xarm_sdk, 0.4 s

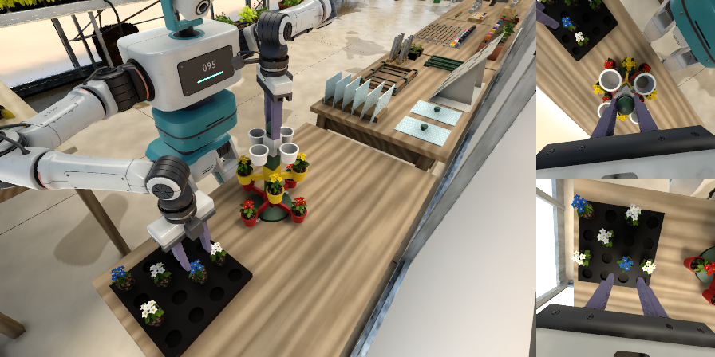R 440 -349 168, 0 0 -100, 1 100 0, 53. L 390 -1 324, 0 0 -100, -86 50 0, 37. Base. Camera 787 -501 749, -46 56 -69, 77 64 0
right.set_servo_cartesian([439.6, -349.3, 168.0, 179.8, 0.1, 179.5])
right.set_gripper_position(351)
left.set_servo_cartesian([390.1, -1.2, 323.7, -180.0, 0.0, -120.3])
left.set_gripper_position(243)
base.move(0.0, 0.0, 0.0)

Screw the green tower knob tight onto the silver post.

right.set_servo_cartesian([439.5, -348.9, 168.6, 179.8, 0.1, 179.5])
left.set_servo_cartesian([390.4, -0.2, 324.7, -180.0, 0.0, -173.0])
left.set_gripper_position(2)
base.move(-0.2, 0.0, 0.0)
